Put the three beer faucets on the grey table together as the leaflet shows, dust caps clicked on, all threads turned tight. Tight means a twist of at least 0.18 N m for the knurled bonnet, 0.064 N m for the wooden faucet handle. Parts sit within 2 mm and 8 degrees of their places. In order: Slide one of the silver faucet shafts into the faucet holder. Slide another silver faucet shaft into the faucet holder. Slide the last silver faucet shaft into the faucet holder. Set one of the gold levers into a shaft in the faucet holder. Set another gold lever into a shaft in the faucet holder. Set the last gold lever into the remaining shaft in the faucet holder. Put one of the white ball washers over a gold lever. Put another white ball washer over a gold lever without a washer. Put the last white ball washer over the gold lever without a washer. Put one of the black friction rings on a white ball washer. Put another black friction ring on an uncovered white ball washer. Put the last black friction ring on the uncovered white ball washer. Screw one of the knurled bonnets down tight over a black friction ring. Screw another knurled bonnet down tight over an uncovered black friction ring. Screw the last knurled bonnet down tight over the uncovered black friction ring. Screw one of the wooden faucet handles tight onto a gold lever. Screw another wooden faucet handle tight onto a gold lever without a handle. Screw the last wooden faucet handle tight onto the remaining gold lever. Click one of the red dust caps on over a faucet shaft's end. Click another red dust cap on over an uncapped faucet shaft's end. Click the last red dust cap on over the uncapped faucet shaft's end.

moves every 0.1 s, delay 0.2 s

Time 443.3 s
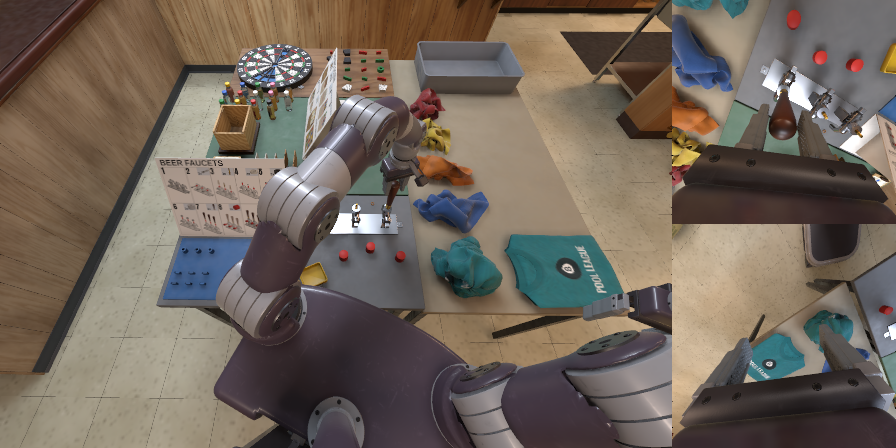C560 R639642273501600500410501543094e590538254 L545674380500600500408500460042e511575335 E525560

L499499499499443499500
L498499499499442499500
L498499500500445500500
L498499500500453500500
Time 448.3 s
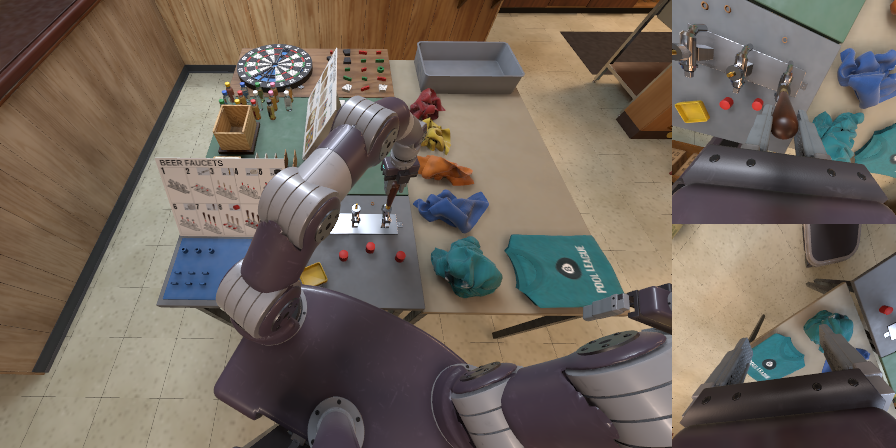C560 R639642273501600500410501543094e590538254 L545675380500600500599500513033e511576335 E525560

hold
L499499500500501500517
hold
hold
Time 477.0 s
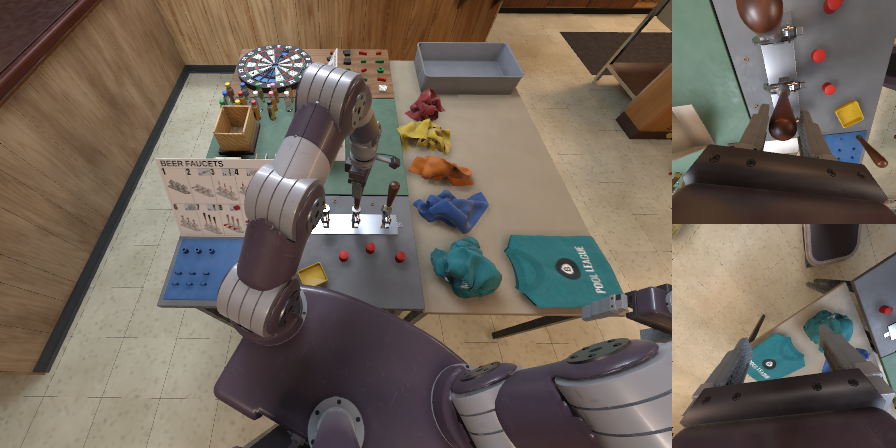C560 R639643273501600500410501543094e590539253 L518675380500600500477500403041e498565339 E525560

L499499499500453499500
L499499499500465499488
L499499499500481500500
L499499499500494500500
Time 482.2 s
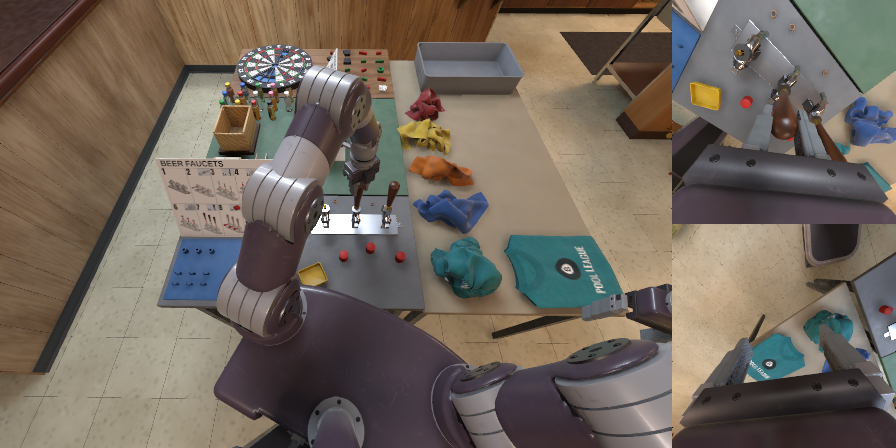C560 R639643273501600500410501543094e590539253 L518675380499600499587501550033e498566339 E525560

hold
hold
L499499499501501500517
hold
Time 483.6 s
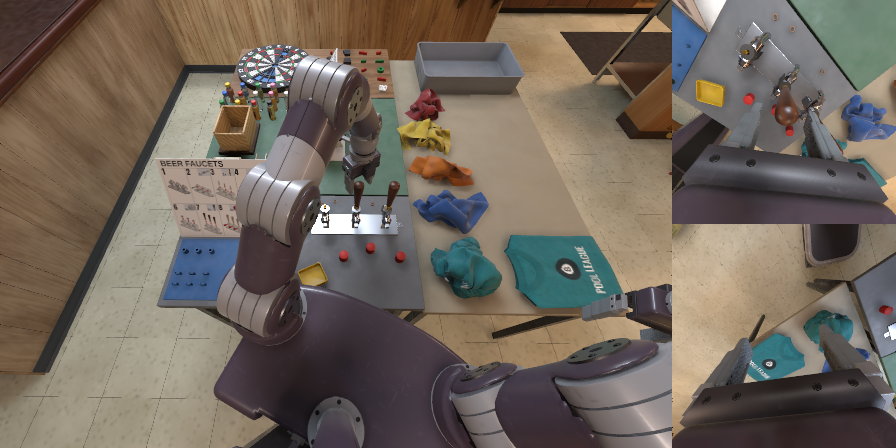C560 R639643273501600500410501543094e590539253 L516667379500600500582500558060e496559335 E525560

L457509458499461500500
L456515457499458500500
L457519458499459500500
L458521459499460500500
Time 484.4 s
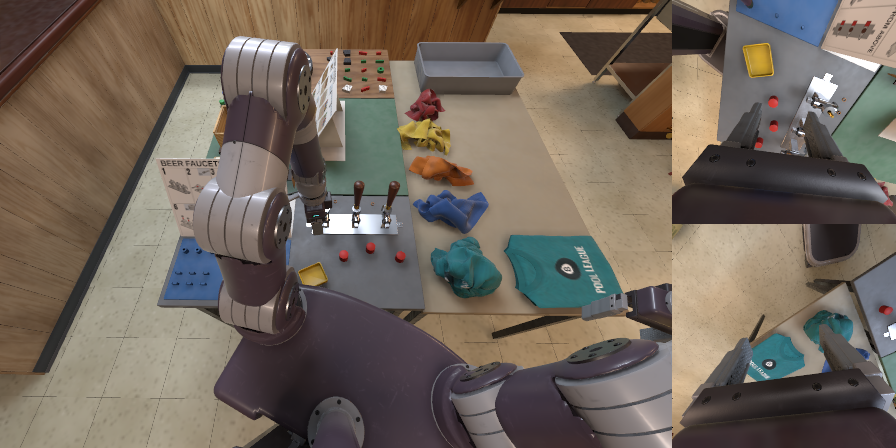C560 R639643273501600500410501543094e590540254 L484673347501600500478501598060e479550326 E525560

Re500498500 L465518465500467500500e474517477
Re500498500 L462520461500462501500e471520471
L462519461500460501500
L468516467500462501500
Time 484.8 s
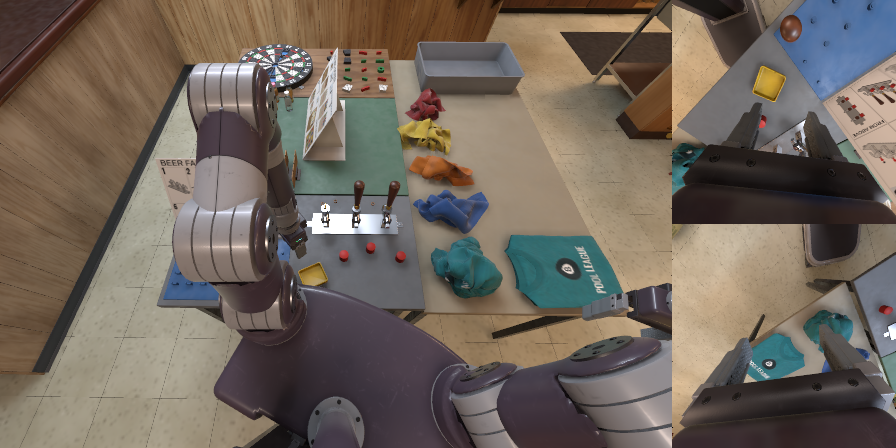C560 R639642273501600500410501543094e591539253 L468681331502600500432501573060e468555320 E525560

L475512474499466501500
L484508483499472501500
L490505490499479501500
L494503494499487501500
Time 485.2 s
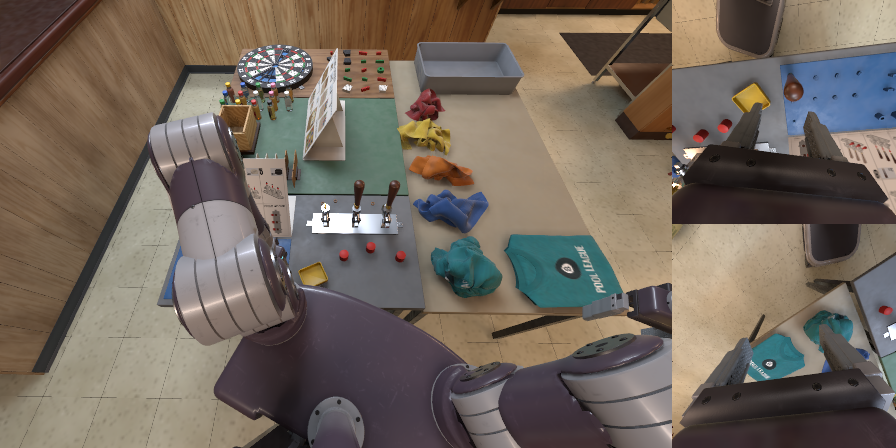C560 R639642273501600500410501543094e591539255 L455688319502600500403502525060e458561308 E525560

L497501496499493501500
L499500498500497501500
hold
hold
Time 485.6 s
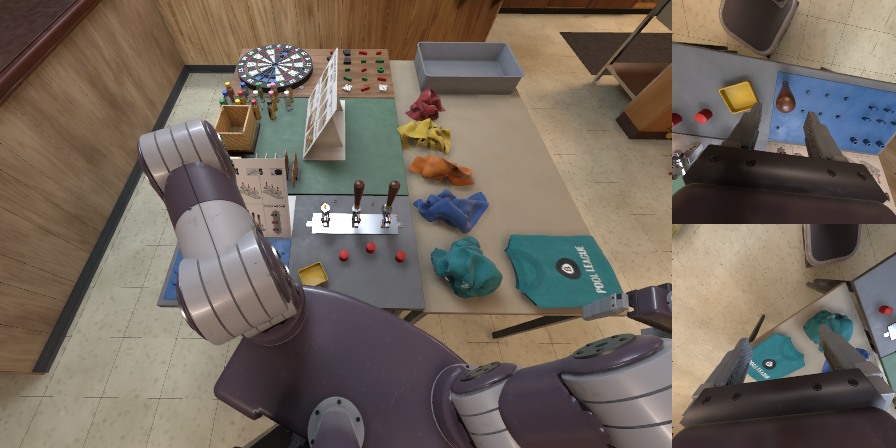C560 R639642273501600500410501543094e591539254 L452689315501600499400501502060e456562308 E525560

hold
L499500500
hold
hold
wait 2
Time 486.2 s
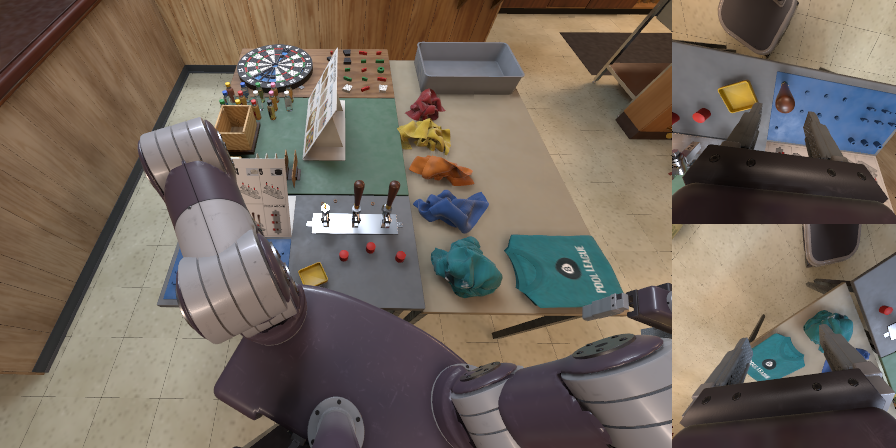C560 R639642273501600500410501543094e591539254 L452689315500600500400500502060e456563308 E525560

hold
hold
L500500500
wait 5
L499511499500500500486
L499523499
L499522499
L498515499
L499512500e497512504
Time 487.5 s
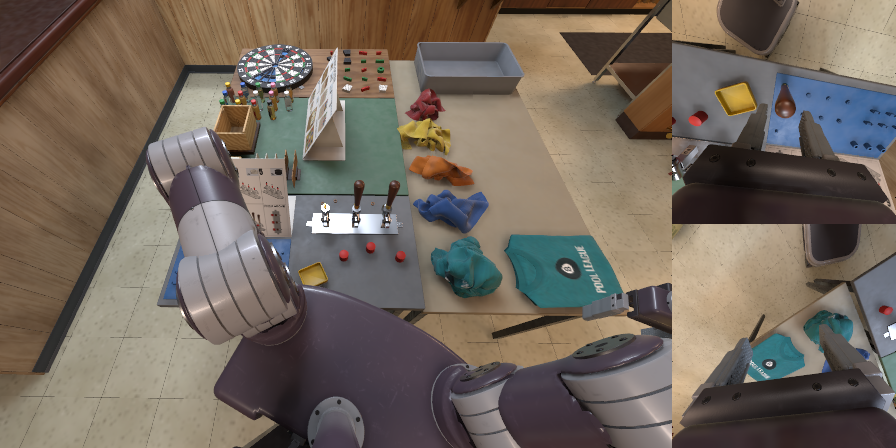C560 R639642273501600500410501543094e591539254 L452695315500600499400500502046e456568308 E525560

L500512500e495511510
Re499500500 L500512500e494511509
L499512500e493511508
L499509499
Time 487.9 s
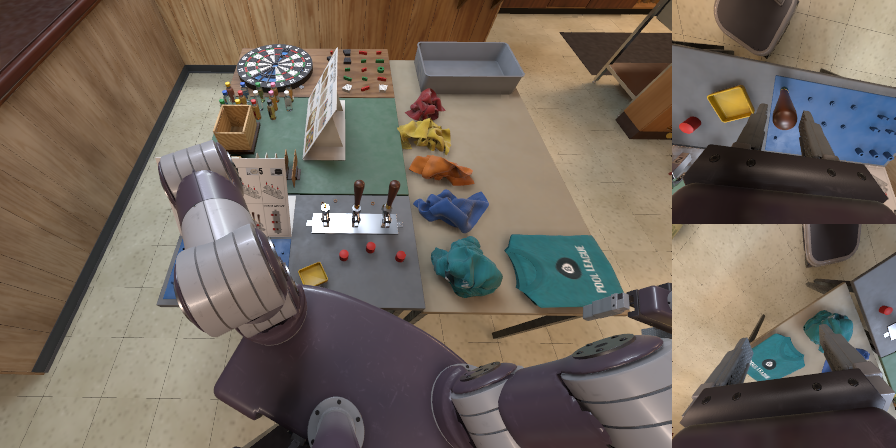C560 R639642273501600500410501543094e590538254 L452701315500600499400500502046e454574310 E525560

hold
hold
hold
L500500500500500500483
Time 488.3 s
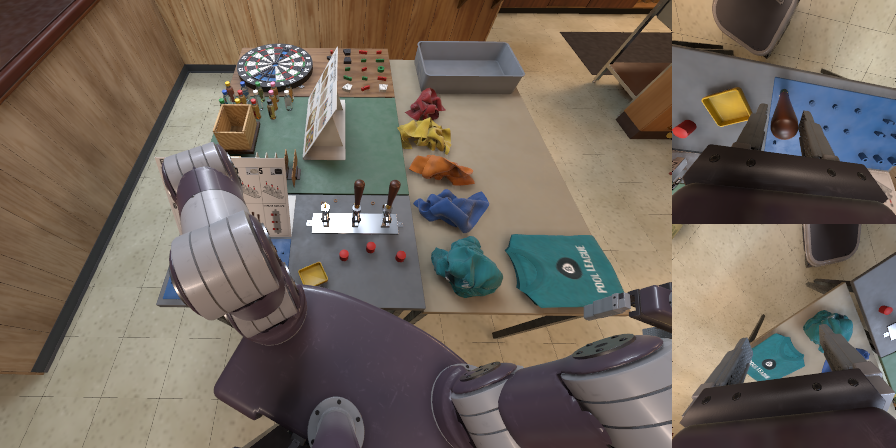C560 R639641273501600500410501543094e590538254 L452704315500600499400500502046e453577312 E525560

hold
L499500500
hold
L499500500501500500495
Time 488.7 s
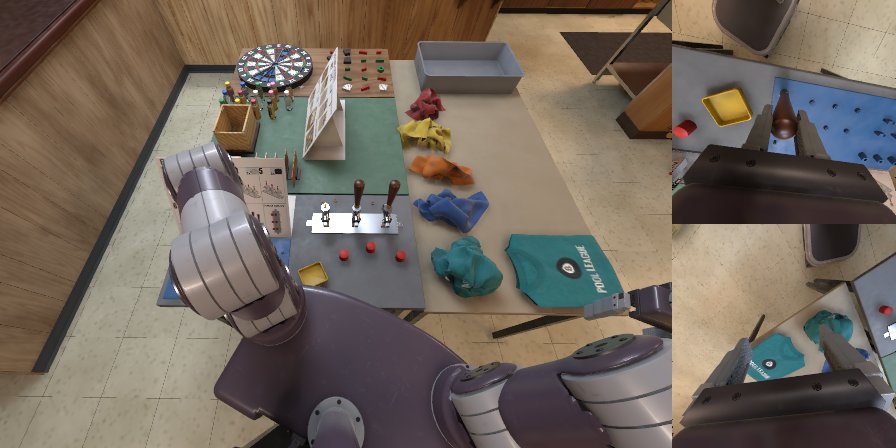C560 R639641273501600500410501543094e590538254 L452704315500600500400500502033e453577313 E525560

hold
hold
Re500499500 L500489500e501489501
Re500498500 L501477503e502478502
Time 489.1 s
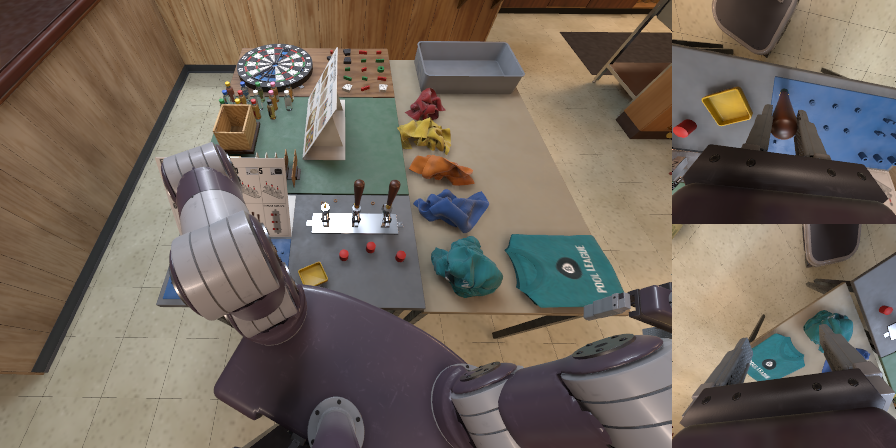C560 R639641273501600500410501543094e590538254 L452704315500600500400500502033e453577313 E525560

Re502499500 L505474513e507474508
Re500499500 L511474525e514476511
Re499500500 L516472538e520476513
Re500501500 L519472546e521478513
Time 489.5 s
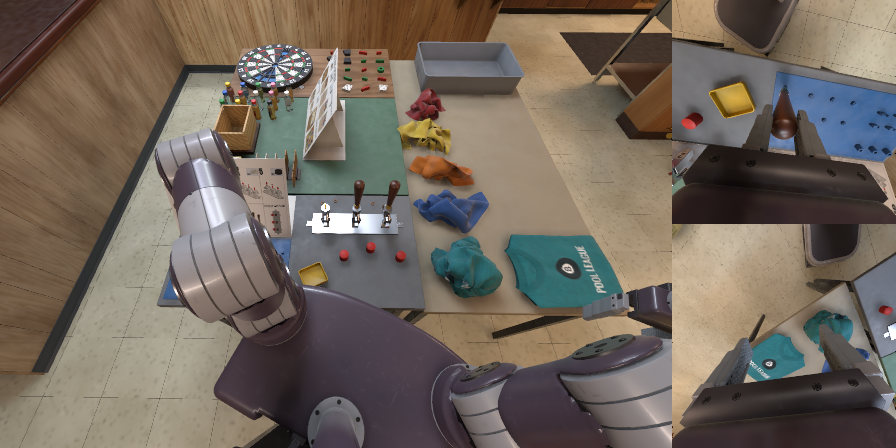C560 R639642273501600500410501543094e591539254 L453697317500600500400500502033e455570314 E525560

Re499500500 L522473549e521481513
L523473552500500499500
L524475553
L523477553
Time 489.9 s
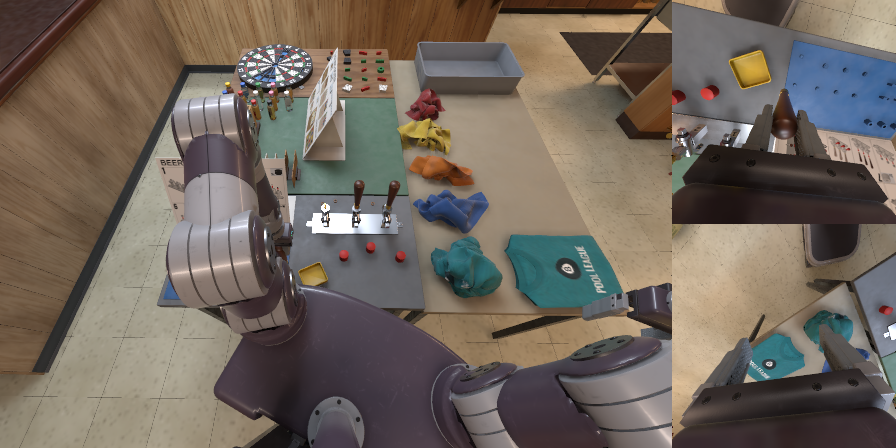C560 R639642273501600500410501543094e590539254 L460685336499600500400499502033e464560319 E525560

L523479553
L522480552
L520482546
L517484540
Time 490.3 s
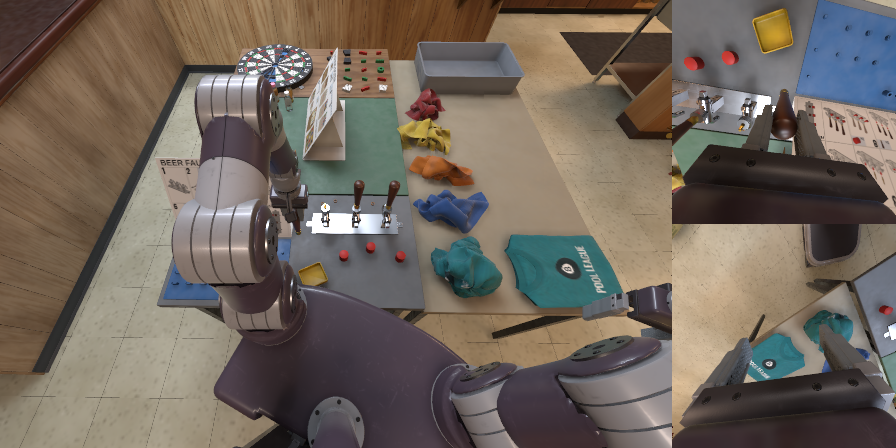C560 R639642273501600500410501543094e590539254 L471675359500600499400500502033e470558324 E525560

L513488532
L509491523
L506493514
L503496508
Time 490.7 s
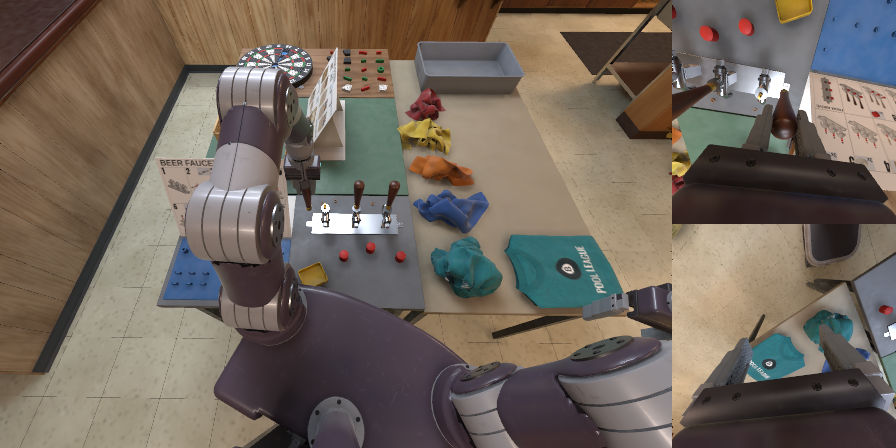C560 R639642273501600500410501543094e590539253 L478669376500600499400500502033e474560330 E525560

L501498503
hold
hold
hold
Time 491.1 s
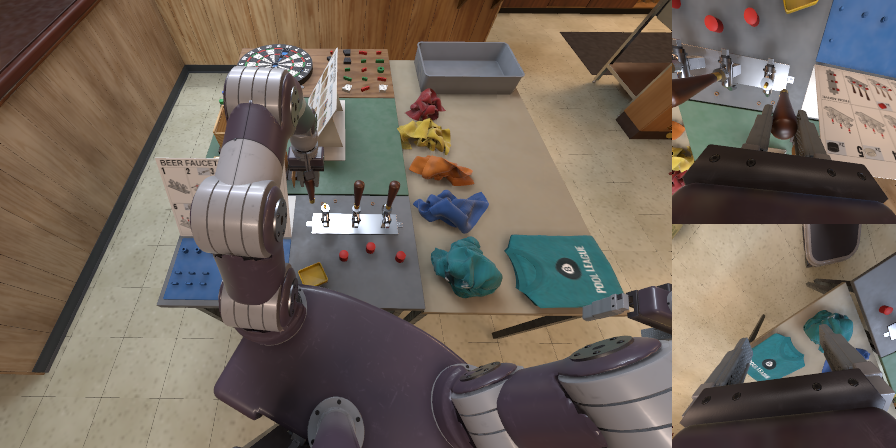C560 R639642273501600500410501543094e590539253 L480668381500600500400500502033e475561332 E525560

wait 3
L508500498
L518500497
L522500496
L521500497
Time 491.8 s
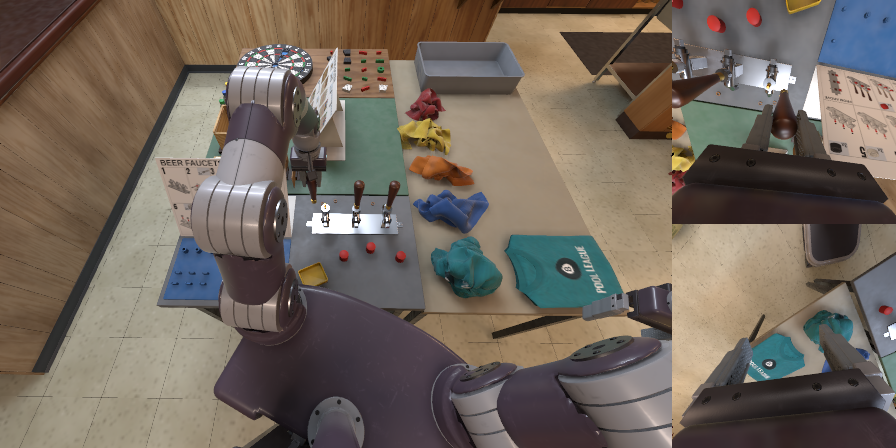C560 R639642273501600500410501543094e591539253 L483668381500600500400500502033e476561332 E525560

L514503498
L506505498
hold
L499500499
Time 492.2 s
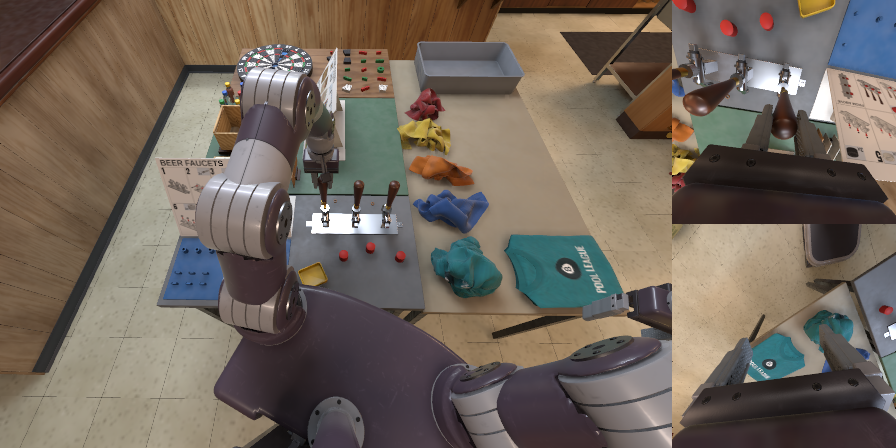C560 R639642273501600500410501543094e590539254 L490669380500600500400500502033e480562332 E525560

hold
hold
hold
L500501499
L499503499
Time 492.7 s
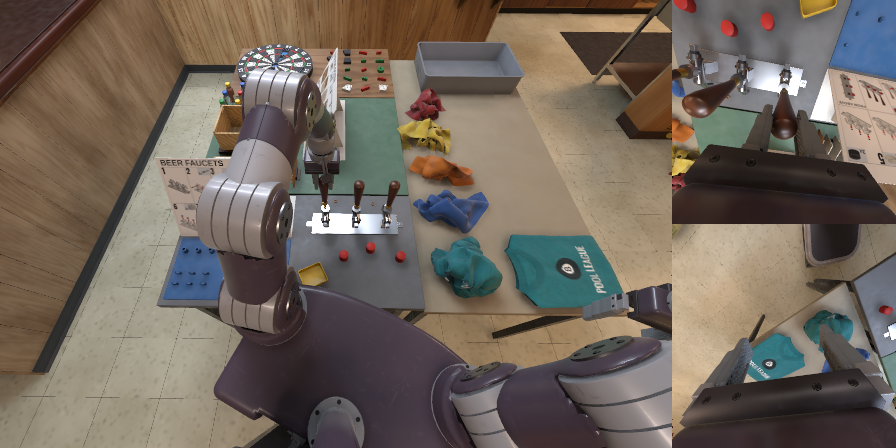C560 R639642273501600500410501543094e590539253 L491669380500600500400500502033e481562332 E525560

L499504499
L499504500
L499504500
L499503499
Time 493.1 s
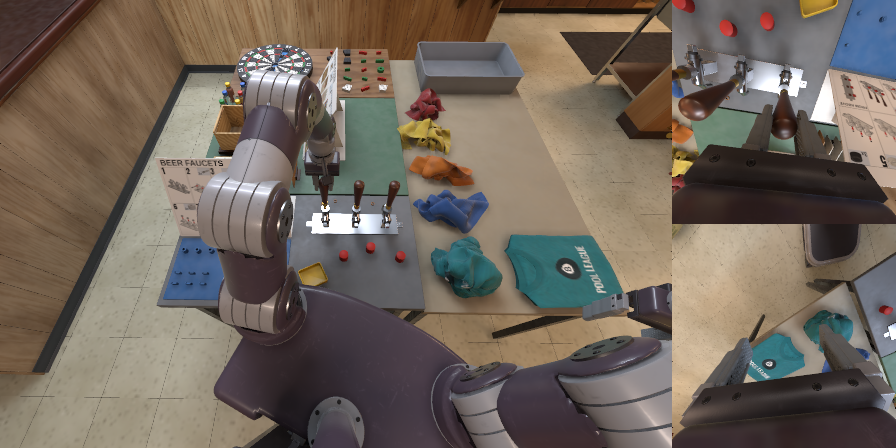C560 R639642273501600500410501543094e590539253 L491671380500600500400500502033e481563333 E525560

L499503499
L499504499
hold
hold
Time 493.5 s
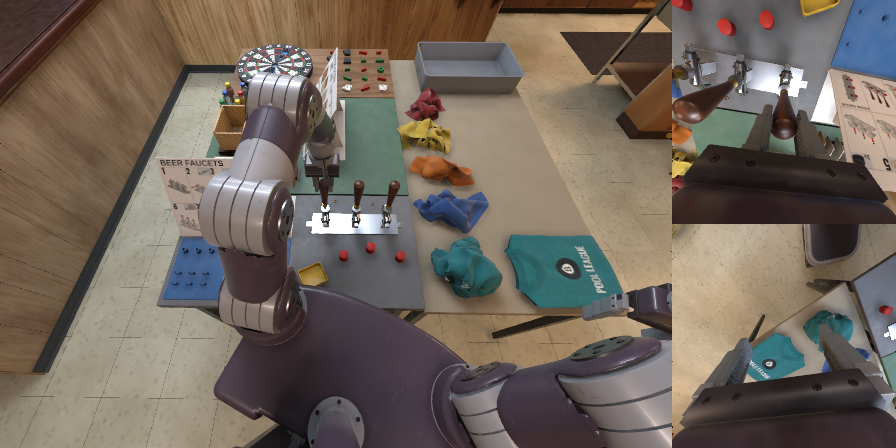C560 R639642273501600500410501543094e590539253 L491673380500600500400500502033e481564334 E525560

hold
L499502498500523501500
L499502498500546501500
L499502498499553501500
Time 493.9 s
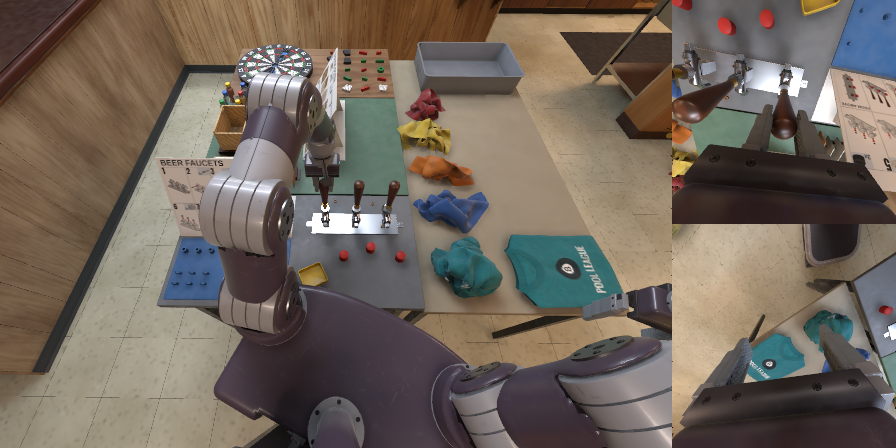C560 R639642273501600500410501543094e590539254 L491673380500600500400500507033e481564334 E525560

L499502498499554501500
L499502498500554501500
L499502498500554501500
L499502498500554501500
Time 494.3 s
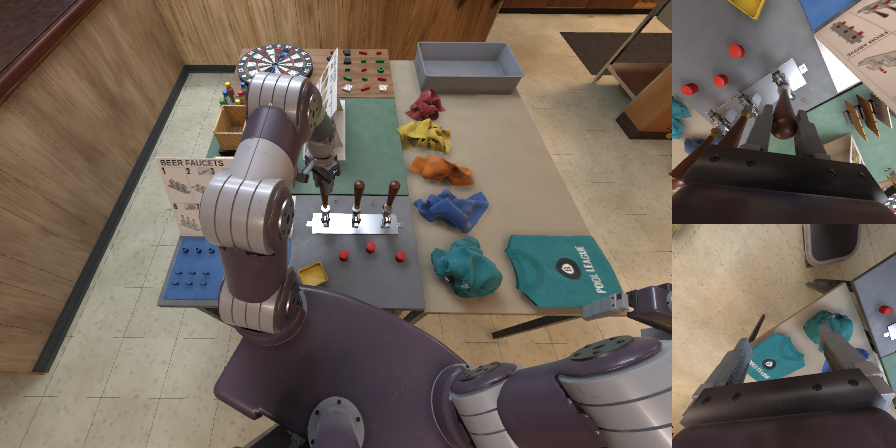C560 R639642273501600500410501543094e591539254 L491673380500600500436500577033e481564334 E525560

L499502498500554501500
L499502498500554500500
L499502498500554500500
L499502498500555501500
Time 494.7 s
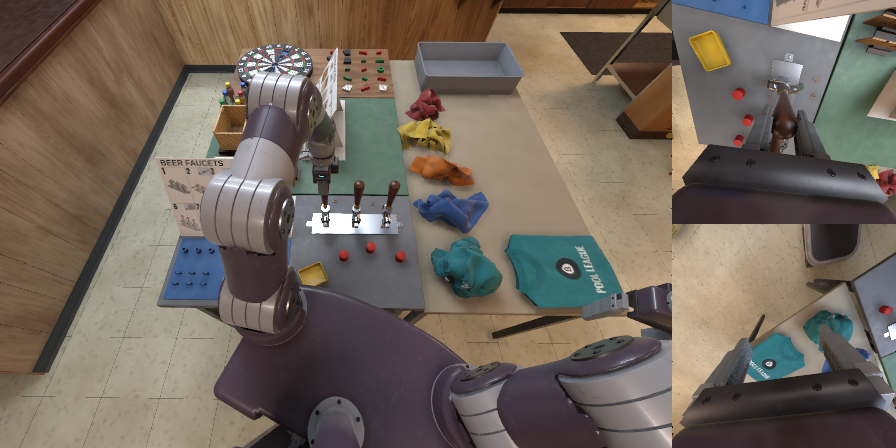C560 R639642273501600500410501543094e590539254 L490673381500600500511500599033e481564335 E525560

L499502498500554501500
L499502498500554500500
L499502498500553500500
L499502498500545500500
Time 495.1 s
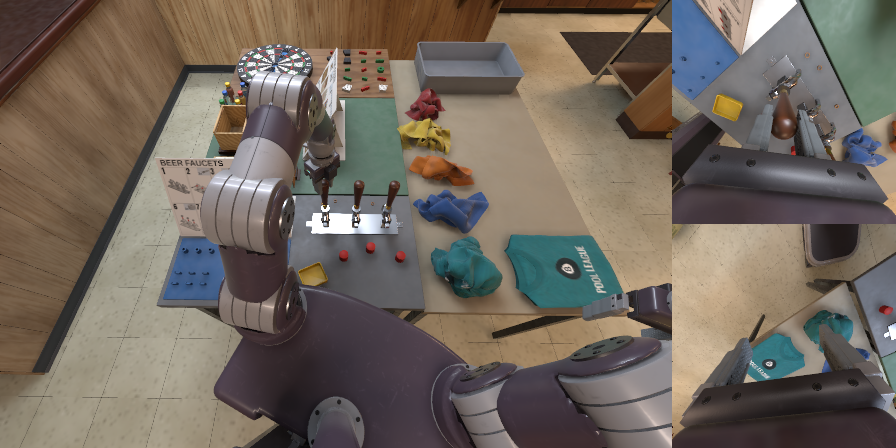C560 R639642273501600500410501543094e590539254 L490673381500600500580500560033e481564335 E525560

L499502498500533500510
L499502498500518500509
L499500499500503500500
L499499499500478500500
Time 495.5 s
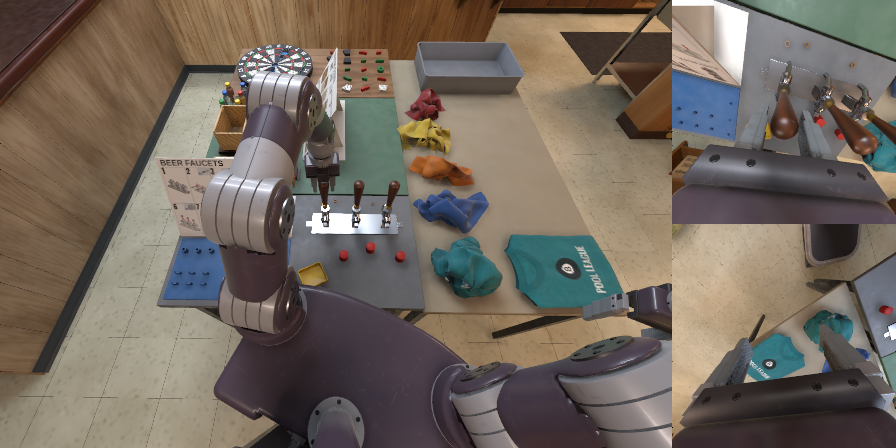C560 R639642273501600500410501543094e590539254 L490674381500600500600500505042e481564335 E525560

L499499499500456500500
L500499499500447500500
L500499499500446499500
L499500499500446499500
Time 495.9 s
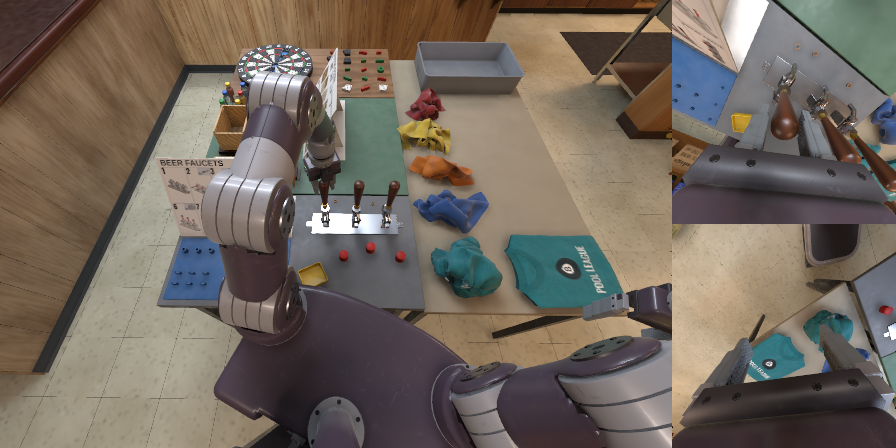C560 R639642273501600500410501543094e590539253 L490674381500600500589500545042e481565335 E525560

L499500499500445500500
Re501500500 L499499499500446500500e500503498
L499499499500445500500
L499499499500446499500
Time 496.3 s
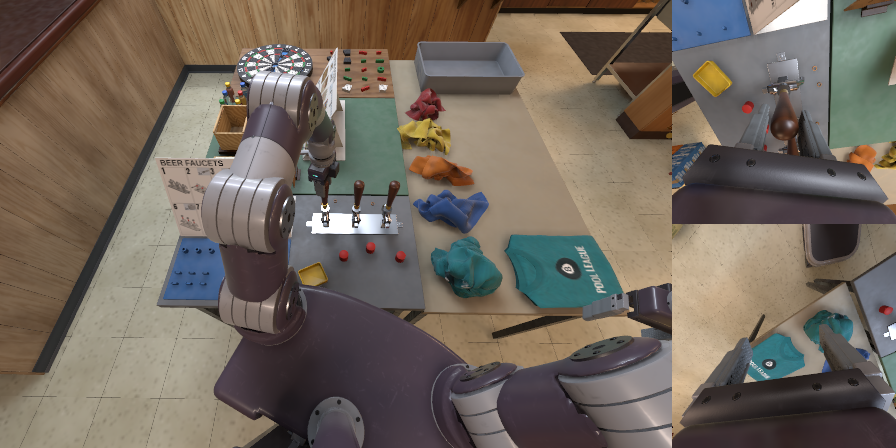C560 R639642273501600500410501543094e590539253 L491674380500600500526500597042e481565335 E525560

L500499499500445499500
L499499499500445500500
L499499499500445500500
L499499499500446499500
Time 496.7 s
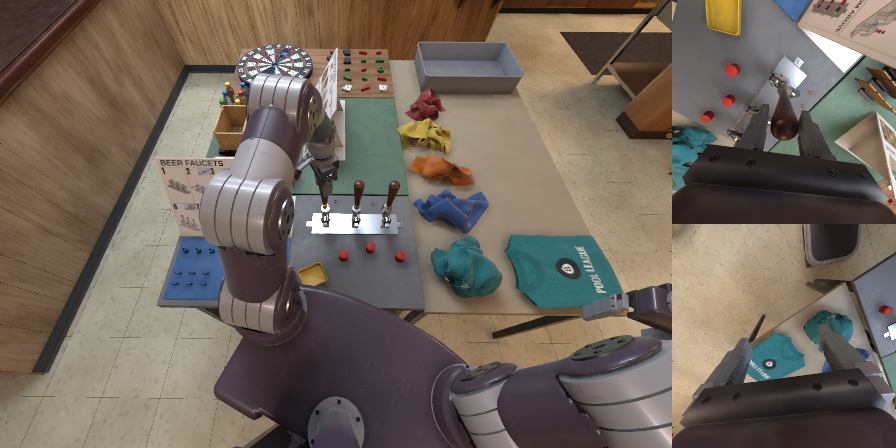C560 R639642273501600500410501543094e590539254 L491674380500600500446500584042e481565334 E525560

L500499499500445499500
L499499499500445500500
L499500499500445500500
L499500499500446499500
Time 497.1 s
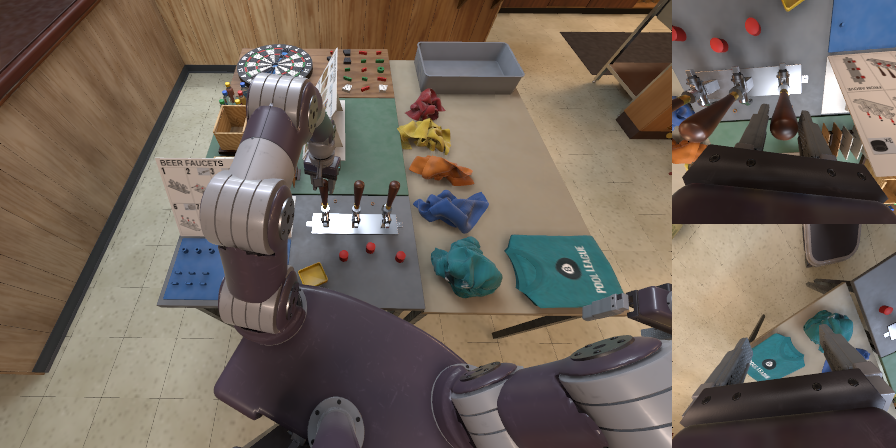C560 R639642273501600500410501543094e590539254 L491674380500600500401500516042e481565334 E525560

L500499499500446499500
L499499499500446500500
L499500499500445500500
L499500499501445499500
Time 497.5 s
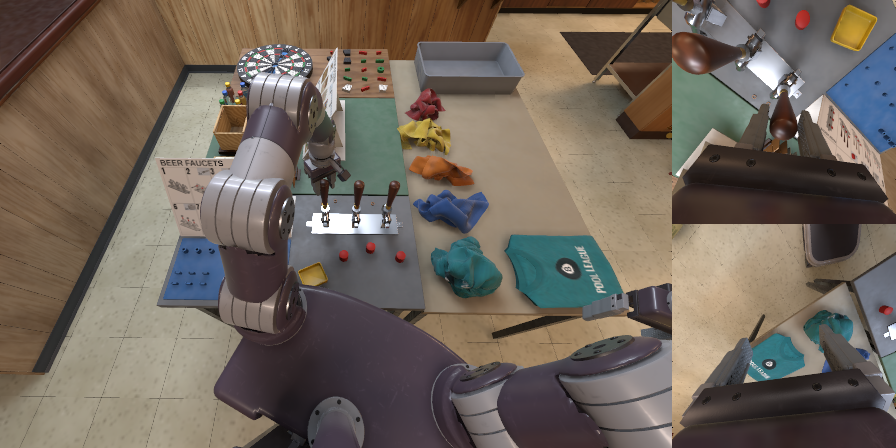C560 R639642273501600500410501543094e590539253 L491674380500600499421499438042e481565335 E525560

L500499499501445499500
L500499499500446500500
L499499499500446500500
L499499499501446499500
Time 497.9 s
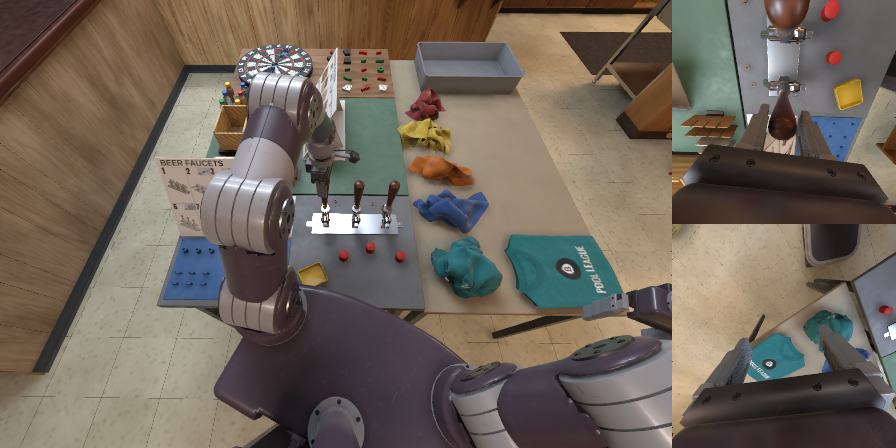C560 R639642273501600500410501543094e590539254 L491674380500600500494500400042e481565335 E525560

L499499499501446499500
L499499499500456500500
L499499500500468500487
L500499500500482500500
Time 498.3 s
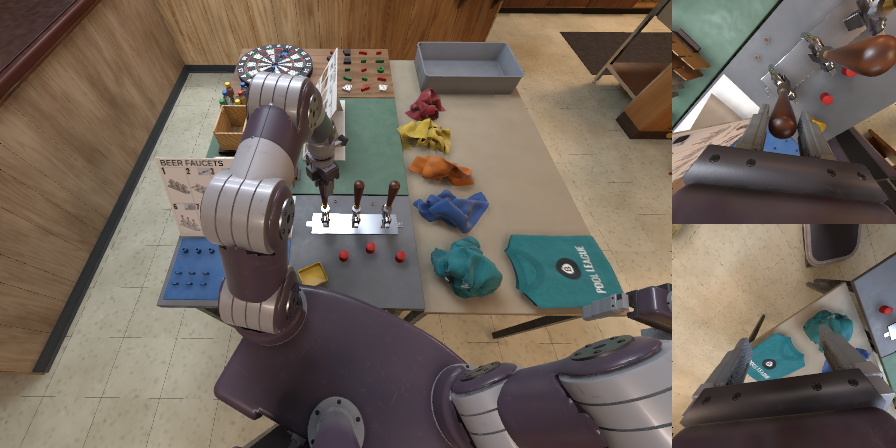C560 R639642273501600500410501543094e590539254 L490674380500600500567500426042e481565335 E525560

hold
hold
hold
hold
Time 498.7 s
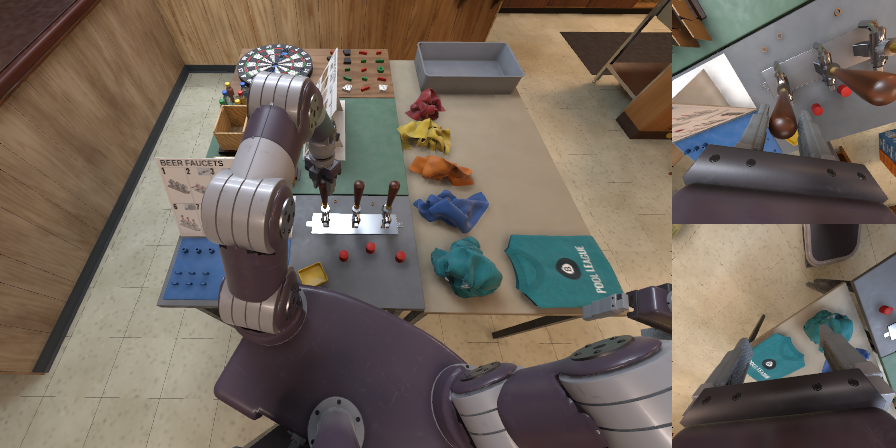C560 R639642273501600500410501543094e590539253 L491674380500600500582500443037e481565335 E525560

hold
L499500498500500500495
hold
hold
L500500498500523500500
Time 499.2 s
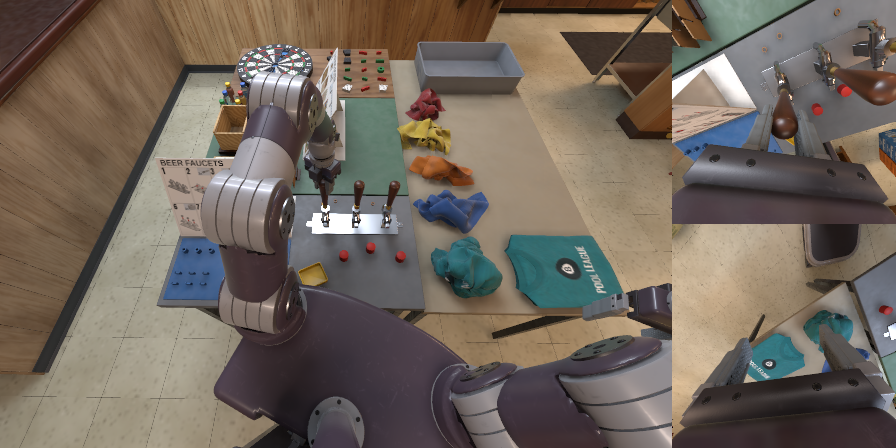C560 R639642273501600500410501543094e590539253 L491674380500600500582500443032e481565335 E525560

L500500498500546501500
L500500498500554501500
L499500499500555500500
L499500498500556500500
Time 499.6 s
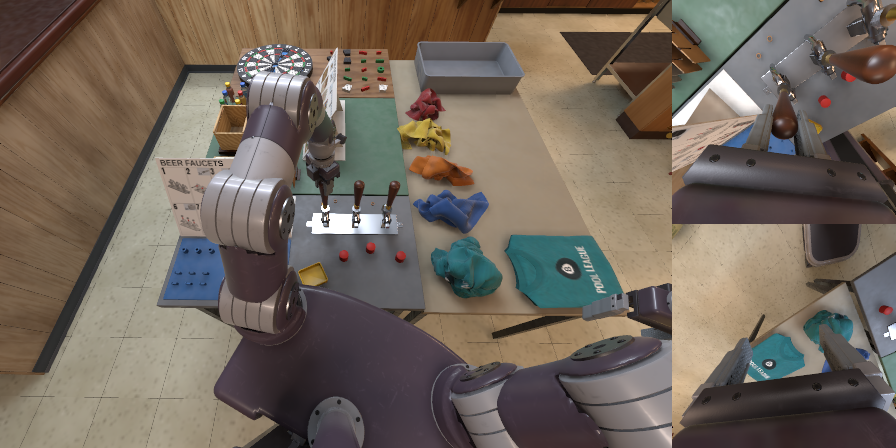C560 R639642273501600500410501543094e590539253 L491674380500600500559500419032e481565335 E525560

L500500498500556501500
Re500500501 L500500498500554501500e500503498
L500500498500555500500
L500500498500555500500
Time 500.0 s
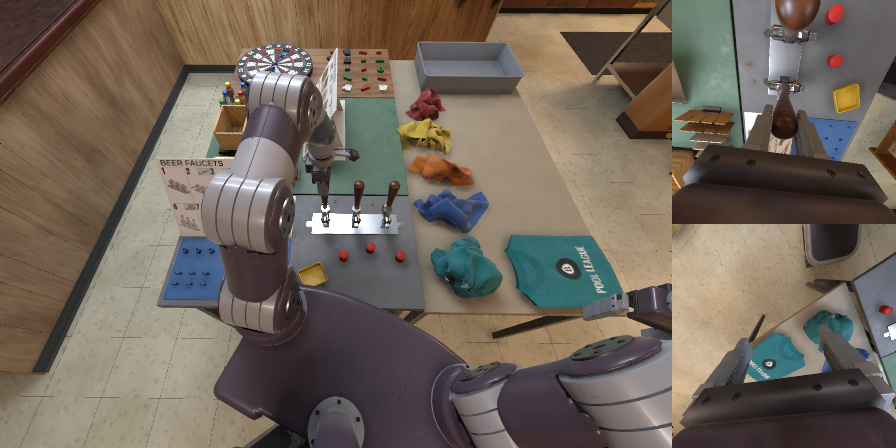C560 R639642273501600500410501543094e590539253 L491674380500600500479500402032e481565335 E525560

L500500498500555500500
L500500498500555500500
L500500498500554500500
L500500498500555500500
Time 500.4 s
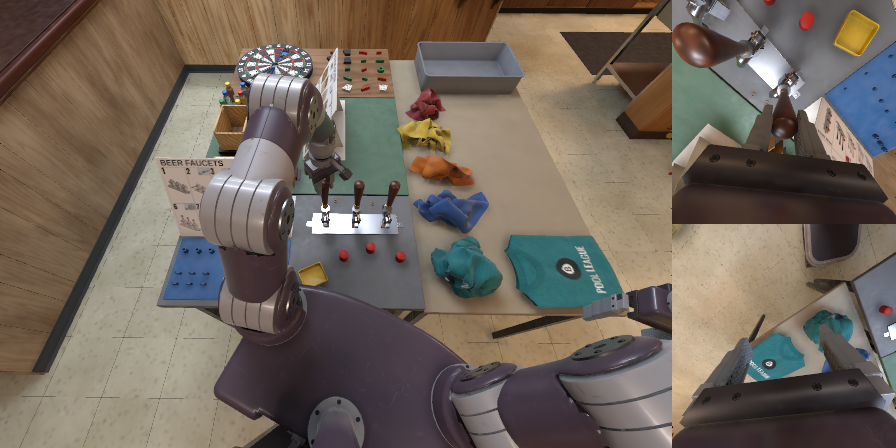C560 R639642273501600500410501543094e590539253 L491674380500600500413500450032e481565334 E525560

L499500497500555500500
L499500497500554500500
L499500498500555501500
L499500498500554501500
